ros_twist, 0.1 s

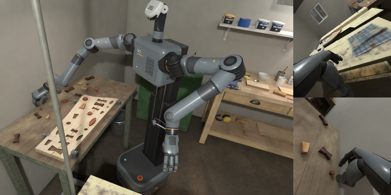R 683 -460 898, 10 -28 -96, 99 8 8, 13, tips 17 25 123, 25 67 125, 6 44 75, -13 40 67. L 322 456 985, 1 0 -100, -60 -80 0, 96, tips 17 13 122, 29 -106 123, 6 -107 125, -18 -107 121. Base. Camera 832 809 1725, -57 -62 -54, -77 63 11

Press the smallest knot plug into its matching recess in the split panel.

right_twist: {linear: {x: 0.005, y: -0.002, z: -0.041}, angular: {x: -0.03, y: 0.00, z: -0.02}}
right_gripper: {position: 0.013}
right_thumb: {thumb_x: 0.000, thumb_y: 0.000, thumb_z: 0.000}
right_index: {index_x: 0.000, index_y: 0.000, index_z: 0.000}
right_middle: {middle_x: 0.000, middle_y: 0.000, middle_z: 0.000}
right_ring: {ring_x: 0.000, ring_y: 0.000, ring_z: 0.000}
left_twist: {linear: {x: 0.000, y: 0.000, z: 0.000}, angular: {x: 0.00, y: 0.00, z: 0.00}}
left_gripper: {position: 0.096}
left_thumb: {thumb_x: 0.000, thumb_y: 0.000, thumb_z: 0.000}
left_index: {index_x: 0.000, index_y: 0.000, index_z: 0.000}
left_middle: {middle_x: 0.000, middle_y: 0.000, middle_z: 0.000}
left_ring: {ring_x: 0.000, ring_y: 0.000, ring_z: 0.000}
cmd_vel: {linear: {x: 0.000, y: 0.000}, angular: {z: 0.00}}
